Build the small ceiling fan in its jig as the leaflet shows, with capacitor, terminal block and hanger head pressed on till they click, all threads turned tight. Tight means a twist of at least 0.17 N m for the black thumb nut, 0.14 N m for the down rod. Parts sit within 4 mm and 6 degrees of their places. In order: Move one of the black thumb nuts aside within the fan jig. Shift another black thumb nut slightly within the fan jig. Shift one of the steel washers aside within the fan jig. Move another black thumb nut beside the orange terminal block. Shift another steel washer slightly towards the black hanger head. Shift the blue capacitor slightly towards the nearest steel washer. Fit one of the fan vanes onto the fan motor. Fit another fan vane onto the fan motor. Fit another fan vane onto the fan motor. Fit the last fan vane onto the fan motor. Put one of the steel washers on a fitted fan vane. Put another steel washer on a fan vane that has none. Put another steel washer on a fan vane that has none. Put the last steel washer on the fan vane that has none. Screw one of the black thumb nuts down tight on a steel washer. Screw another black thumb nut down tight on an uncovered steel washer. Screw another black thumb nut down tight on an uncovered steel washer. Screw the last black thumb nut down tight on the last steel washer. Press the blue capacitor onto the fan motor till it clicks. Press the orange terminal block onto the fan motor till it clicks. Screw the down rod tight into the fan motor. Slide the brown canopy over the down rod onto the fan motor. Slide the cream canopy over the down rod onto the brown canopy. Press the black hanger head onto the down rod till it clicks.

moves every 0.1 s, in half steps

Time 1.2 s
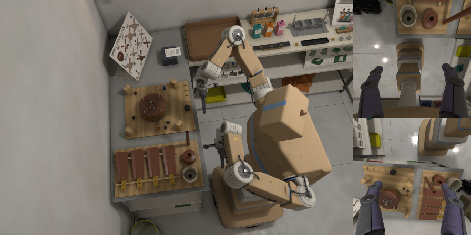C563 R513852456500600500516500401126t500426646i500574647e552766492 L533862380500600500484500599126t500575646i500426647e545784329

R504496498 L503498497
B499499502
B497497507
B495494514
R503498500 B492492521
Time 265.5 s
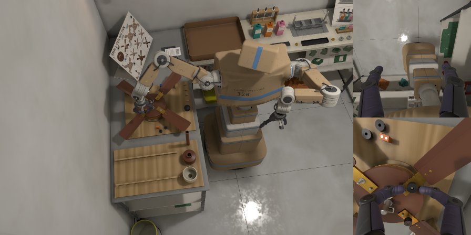C563 R420917476500600500403500475028t500477630i500522631e459818506 L621902438500600500401500488126t500575646i500426647e673824441

R502498501500388500500
R500498503500382500500
R500496503500380500500
R502496501499384502500
R503498503499384502500
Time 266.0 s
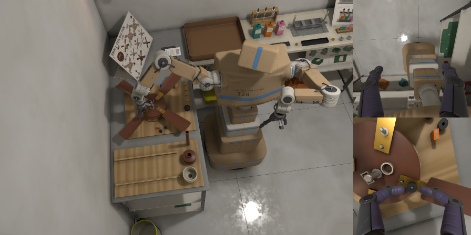C563 R419917476500600500476500403029t500477630i500522631e461814501 L621902438500600500401500488126t500575646i500426647e673824441

R503498503500384500500
R500496503500380500500e507484464
R502496501500380500500
R503496503500384500500
R503498503500382500500
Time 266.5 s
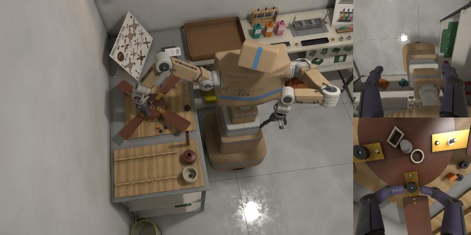C563 R420917476500600500575500434029t500477630i500522631e463809493 L621902438500600500401500488126t500575646i500426647e673824441

R500498503500382500500
R502498501499382502500
R503496503499384502500
R503496503500382500500
R500496503500382500500
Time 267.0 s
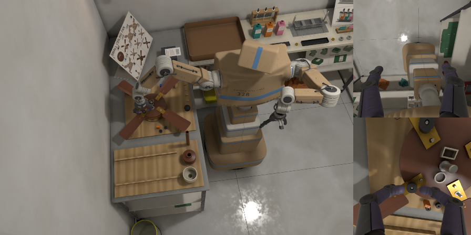C563 R420917476500600500593500537029t500477630i500522631e465808485 L621902438500600500401500488126t500575646i500426647e673824441

R500498503500382500500
R503498503500384500500
R503500503499406502500
R502504504499430502500
R500502503500464500500
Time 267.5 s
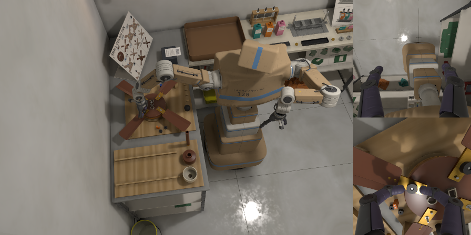C563 R420918476500600500526500597029t500477630i500522631e465808478 L621902438500600500401500488126t500575646i500426647e673824441

R502498501500488500500
hold
hold
R500498503498504499500t500506500i500495500
R500498503498508499500
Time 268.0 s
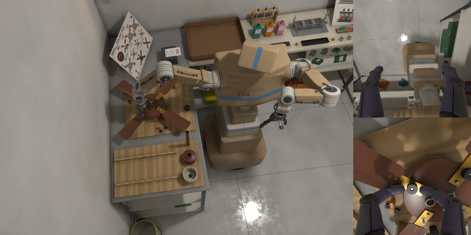C563 R420918476500600500522500598026t500478630i500521631e465809478 L621902438500600500401500488126t500575646i500426647e673824441

R502498501500516500500i500495500
R503496503500526500500t500498500i500499500
R503496503500548500500t500503497i500491495e499500504
R503496503500572500500t500510494i500482489
R502496501500596500500t500514492i500478486
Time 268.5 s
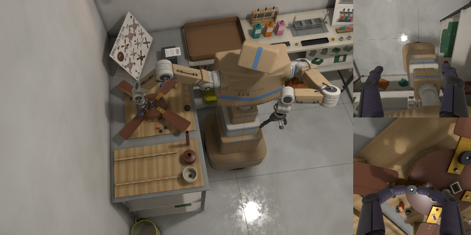C563 R420919476500600500555500583017t500482629i500516629e465809480 L621902438500600500401500488126t500575646i500426647e673824441

R502496501500610500500
R502496501500616500500t500514492i500477486
R502496501500620500500
R502496501500616500500
R502496501500614500500t500514492
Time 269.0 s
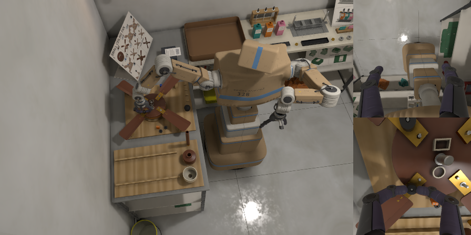C563 R420919476500600500600500492016t500483629i500516630e463809489 L621902438500600500401500488126t500575646i500426647e673824441

R502496501500594500500
R502496501500572500500
R502496501500560500500
R502496501500558500500t500511494i500482490
R500496503500560500500
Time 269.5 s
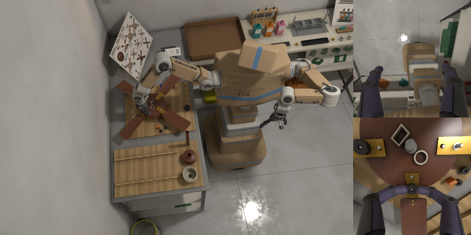C563 R420919476500600500571500430016t500483629i500515630e462811494 L621902438500600500401500488126t500575646i500426647e673824441

R500496503500560500500t500513493i500480488e496508505
R500496503500558500500t500514492i500477486
R502496501500556500500i500477485
R502496501500542500500
R500498503500530500500
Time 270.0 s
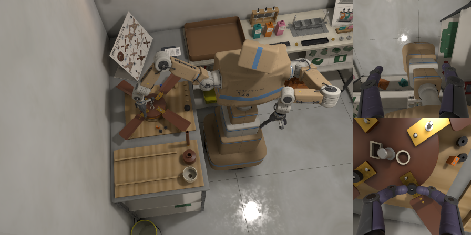C563 R420918476500600500529500404016t500483629i500515630e462812497 L621902438500600500401500488126t500575646i500426647e673824441

R500496503500522500500
R502496501500500500500
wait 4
Ri500478486
Rt500507496i500489494
R502494501t500499500i500499500
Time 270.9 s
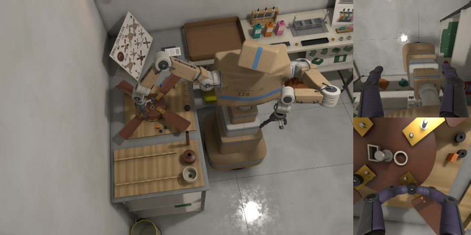C563 R420918476500600500525500403016t500483629i500515630e461812497 L621902438500600500401500489126t500575646i500426647e673824441

Rt500497500i500502500
R503490503t500496500i500504500
R503476503t500492501i500509500
R502466501t500494500
R498472496500492500500
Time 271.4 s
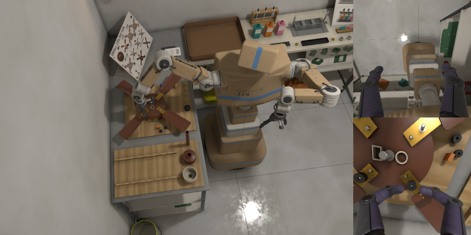C563 R420914475500600500525500403032t500475630i500523631e463810497 L621902438500600500401500488126t500575646i500426647e673824441

R495484485500480500500
R480490456500452500500
R468492430500424500500
R465494416500410500500
R463494415499408502500
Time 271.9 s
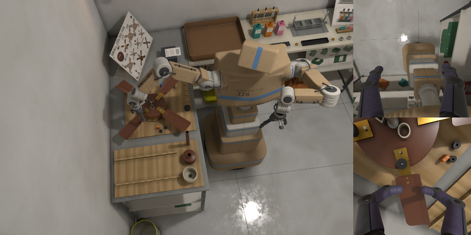C563 R413912462500600501569500428035t500474630i500525631e461813484 L621902438500600500401500488126t500575646i500426647e673824441

R465496422499414502500
R470496431499424502500
R478496446497442500500
R485496463497458500500
R492496482499476502500
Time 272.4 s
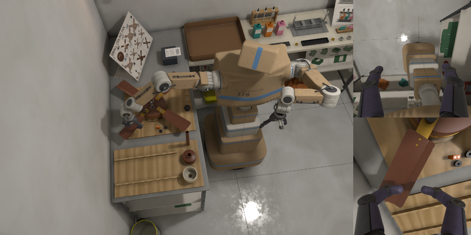C563 R405912444501600500598499482035t500474630i500525631e460821469 L621902438500600500401500489126t500575646i500426647e673824441

hold
hold
hold
B500504500
B500515500
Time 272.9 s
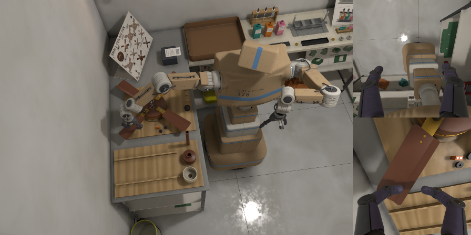C563 R405912444500600500599500486035t500474630i500525631e460821469 L621902438500600500401500488126t500575646i500426647e674824441

B501529499
B501543499
B501552499
B501556499
B501556499
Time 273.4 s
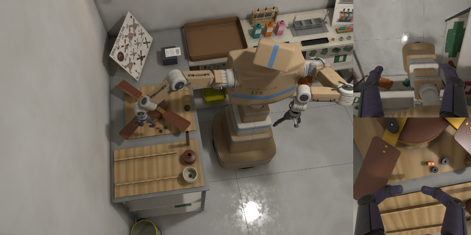C563 R429911446500600500599500485035t500474630i500525631e484820472 L645902440500600500401500489126t500575646i500426647e697825443

B501548499
B501538500
B501524500
hold
hold
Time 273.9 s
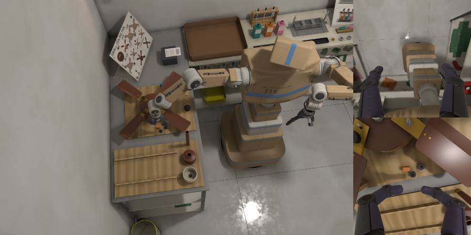C563 R445911448499600500599501485035t500474630i500525631e499822473 L662902441500600500401500489126t500575646i500426647e713824444

hold
hold
hold
hold
hold
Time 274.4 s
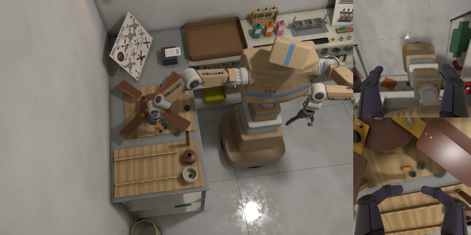C563 R445912448500600500599500485035t500474630i500525631e500821473 L661902441500600500401500489126t500575646i500426647e713824444

hold
R504514501
R507532501
R507552501500498500500 L503498503
R506562502
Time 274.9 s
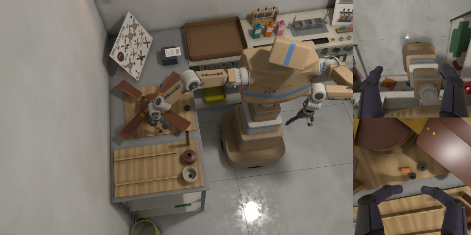C563 R445919448500600500599500486035t500474630i500525631e498825472 L661902441500600500401500489126t500575646i500426647e713824444

R503566503
R503564503
R503552503
R503534503
R502522504
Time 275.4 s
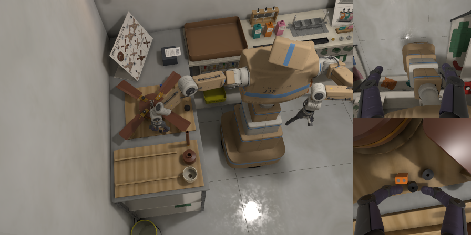C563 R445935448500600500599500486035t500474630i500525631e495835471 L661902441500600500401500489126t500575646i500426647e713824444

R503514503
R503504503
hold
hold
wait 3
R505496504
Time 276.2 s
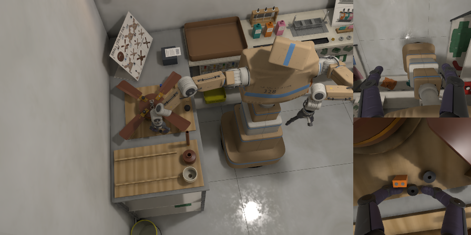C563 R446937448500600500599500486035t500474630i500525631e494837471 L661902441500600500401500489126t500575646i500426647e713824444

hold
hold
hold
Rt500506501i500495500
R503494500
Rt500505500i500495499
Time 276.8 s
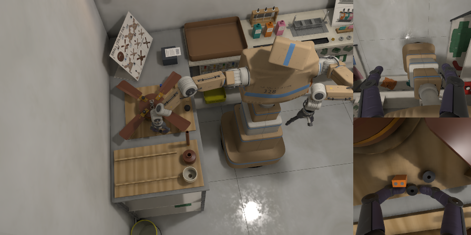C563 R446937448500600500599500486026t500479630i500521631e494836471 L661902441500600500401500489126t500575646i500426647e713824444

Ri500494500
Rt500501500i500495500
Rt500502500i500495500
Rt500503500i500499500
Rt500500499i500498499
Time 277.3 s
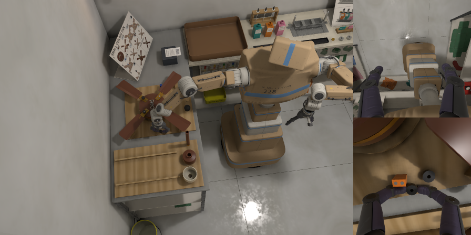C563 R446937448500600500599500486019t500482630i500517631e494836471 L661902441500600500401500489126t500575646i500426647e713824444

Rt500501498i500495497
Rt500503498i500491496
Rt500504498i500492496
Rt500505498i500492497
Rt500506498
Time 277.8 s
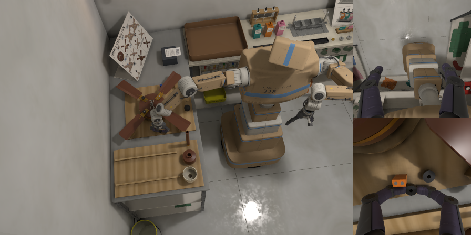C563 R446937448500600500599500486017t500481629i500515630e494836471 L661902441500600500401500489126t500575646i500426647e713824444

R503496503
hold
hold
R503470503
R503448503500494500500
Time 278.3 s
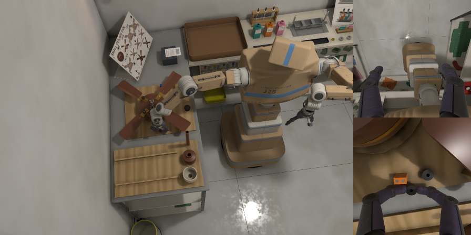C563 R446933447500600500599500487017t500482630i500515630e495835471 L661902441500600500401500489126t500575646i500426647e713824444

R505450504500458500500
R503462505500420500500
R502466510500396500500
R502464513500386500500
R503462518500386500500
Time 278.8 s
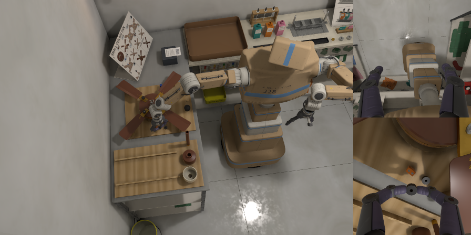C563 R446924449500600500577500563017t500482630i500515630e498826470 L661902441500600500401500489126t500575646i500426647e713824444

R502460525500382500500
R502462534498384499500
R503462542498382499500
R503466551500382500500
R504472556500386500500e504498495
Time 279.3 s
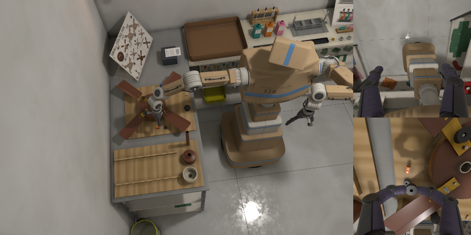C563 R446915459500600500480500598017t500482630i500515630e502820469 L661902441500600500401500489126t500575646i500426647e713824444

R503476569501386498500
R505480576501388498500
R505490579498396499500
R505500576498410499500
R503504551501446498500
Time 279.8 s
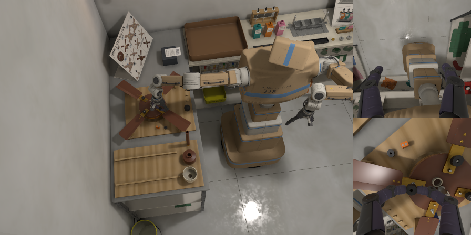C563 R447913478500600500410500544017t500482630i500515630e500822470 L661902441500600500401500489126t500575646i500426647e713824444

R503502521501478498500
R502504504
R502506501
hold
R503498503
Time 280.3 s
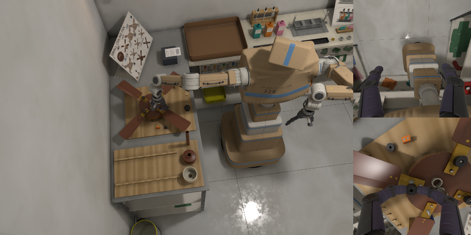C563 R447914479501600500408500539017t500482630i500515630e499823471 L661902441500600500401500489126t500575646i500426647e713824444

hold
hold
R502498501
R502502501
R502506501
R502508501499500502500
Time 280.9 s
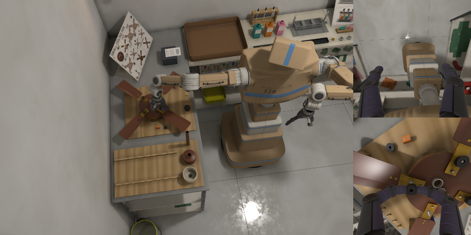C563 R447915479501600500408500540017t500482630i500515630e499824471 L661902441500600500401500489126t500575646i500426647e713824444

R502508501
R503508503
R502508501
R502506501
hold
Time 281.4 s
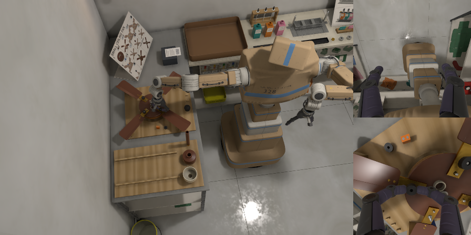C563 R447918479500600500408500540017t500482630i500515630e499825470 L661902441500600500401500489126t500575646i500426647e713824444

hold
R503498503500516500500
R503498503500536500500t500507497i500489494
R503498503500558500500i500488494
R503498503500574500500t500508497i500487494
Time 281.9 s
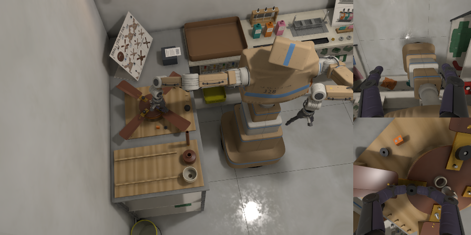C563 R447918479500600500420500560016t500482629i500515630e499824471 L661902441500600500401500489126t500575646i500426647e713824444

R503496503500594500500
R503496503500610500500
R503498503500616500500
R503498503500618500500
R503498503502620501500
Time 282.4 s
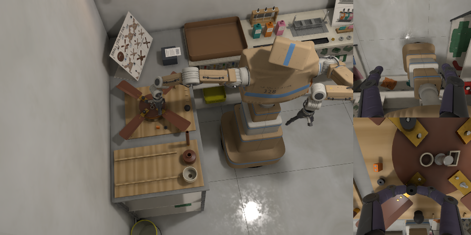C563 R447918479501600499507500600016t500482630i500515630e499819477 L661902441500600500401500489126t500575646i500426647e713824444

R503498503502618501500
R503498503500620500500
R504498501500618500500e498496517
R504498501500618500500
R503498500500616500500
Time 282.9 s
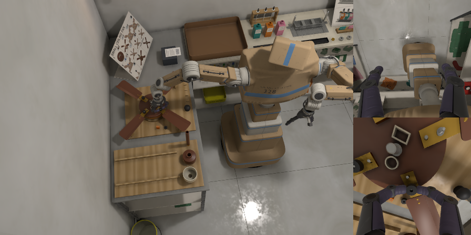C563 R447918479500600500592500539016t500482630i500515630e500816483 L661902441500600500401500489126t500575646i500426647e713824444

R502498501500620500500
R502498501500620500500
R502498501500618500500
R502498501500618500500
R502498501500618500500
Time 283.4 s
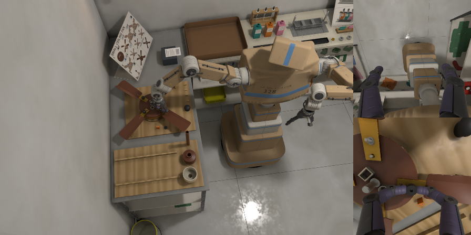C563 R447918479500600499576500436016t500482630i500515630e499816491 L661902441500600500401500489126t500575646i500426647e713824444

R502498501500618500500
R502498501501620498500
R502498501501620498500e489516512
R500498503500618500500
R500498503499618502500
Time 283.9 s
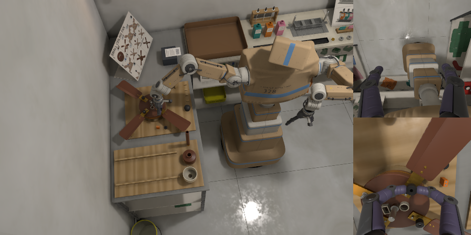C563 R447918479500600500477500403016t500482630i500515631e497819496 L661902441500600500401500489126t500575646i500426647e713824444

R502498504500620500500
R502498504500616500500
R502498504500616500500
R502498504500616500500e492522509
R503498503500604500500
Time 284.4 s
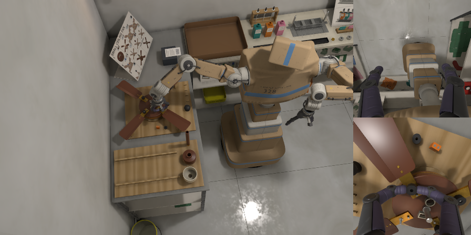C563 R447918479500600500403500475016t500483630i500515631e495825502 L661902441500600500401500489126t500575646i500426647e713824444

R503498503500588500500
R503498503500568500500
R503498503500548500500e491526508
R503498503500524500500
hold
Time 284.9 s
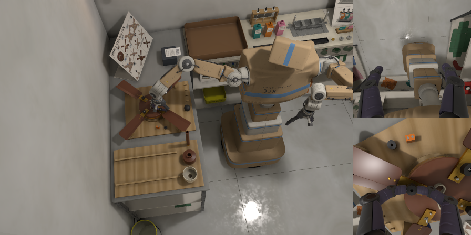C563 R447918479500600500405500531016t500483630i500515631e493830505 L661902441500600500401500489126t500575646i500426647e713824444

hold
Rt500506497i500490495
R503496503500496500500t500502499i500496499
R503494503500486500500t500499500i500501500
R503492503499474502500t500497500i500503500
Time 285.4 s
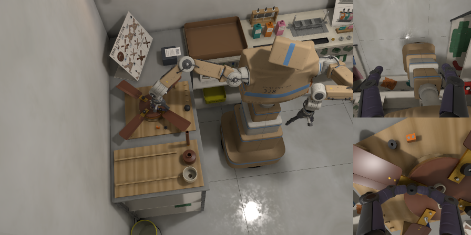C563 R447918479501600500404500527018t500482630i500516631e493829504 L661902441500600500401500489126t500575646i500426647e713824444

R503492503499452502500t500495500i500504499
R503494503500428500500t500494500i500506499
R502496501500406500500t500498500
R502496501499392502500i500502500
R502496501499382502500
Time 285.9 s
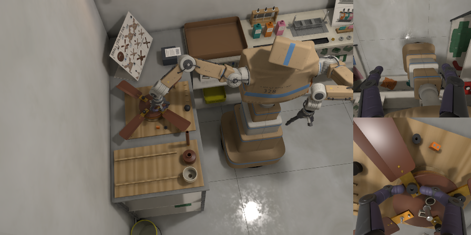C563 R447918479500600500410500456029t500477630i500523631e495825503 L661902441500600500401500489126t500575646i500426647e713824444

R503496503500382500500
R503496503500382500500
R502496501500384500500
R502496501500382500500
R502496504500382500500
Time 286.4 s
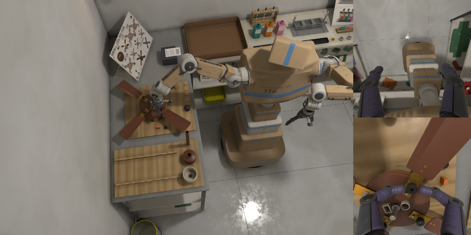C563 R447917479500600501498501400028t500477630i500522631e497820498 L661902441500600500401500489126t500575646i500426647e713824444

R503496503498382499500
R503496503497380500500e509486471
R502496501499382502500
R502494501499382502500
R502496501500382500500
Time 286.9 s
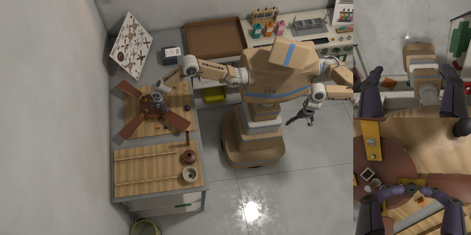C563 R447917479500600500588500452028t500477630i500522631e499816491 L661902441500600500401500489126t500575646i500426647e713824444

R502496504500382500500
R502496504500382500500
R502496504499384502500
R502496501499382502500
R502496501500384500500
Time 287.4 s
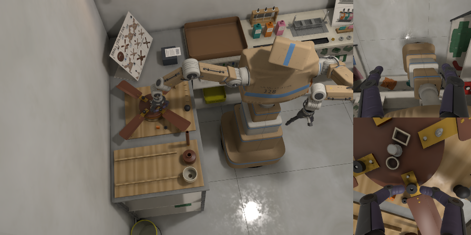C563 R447917479500600500582500557028t500477630i500522631e500815484 L661902441500600500401500489126t500575646i500426647e713824444

R502496501500382500500
R502496504498380499500
R502496504498380499500
R503496503500384500500
R502496501499384502500
